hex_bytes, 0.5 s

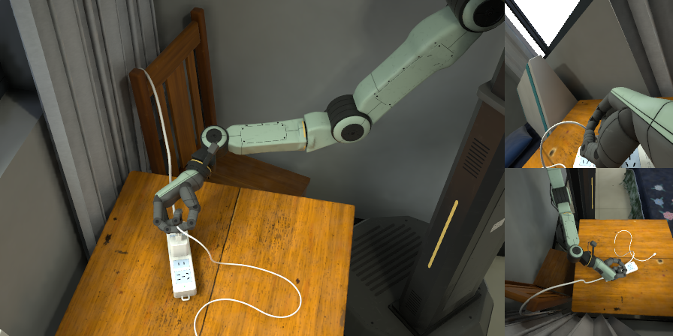R -148 1119 832, 19 38 -91, -98 4 -19, 0, tips 23 49 128, 26 60 129, 8 51 86, -14 49 76. Camera 1888, 2 73 68, 100 -2 0

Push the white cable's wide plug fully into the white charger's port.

74E807848800800800FF08008008008008008008028017AC80080F7C4
